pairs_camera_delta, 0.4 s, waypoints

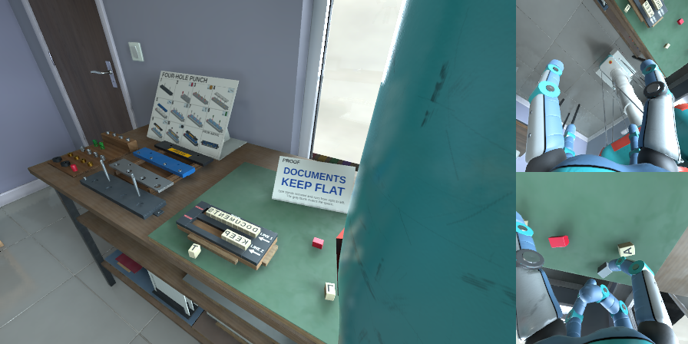R 381 127 538, 0 85 53, 87 -26 41, 73, tips 0 -104 100, 22 0 123, 0 -17 79, -21 0 123. L -202 -65 82, 0 85 53, 50 -46 73, 126, tips 0 73 123, 73 0 123, 0 -73 123, -73 0 123. Base. Head -60 32. Camera 466, 0 -85 -53

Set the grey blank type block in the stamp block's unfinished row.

R: position x=+16 y=+1 z=+1 rotation rx=+0.0 ry=+3.3 rz=+1.4 grip=-1 thumb thumb_x=+0 thumb_y=-1 thumb_z=+0 index index_x=+0 index_y=+0 index_z=+0 middle middle_x=+0 middle_y=+0 middle_z=+0 | L: position x=-1 y=+0 z=+0 | base forward=+0 left=+0 turn_left=+0.0
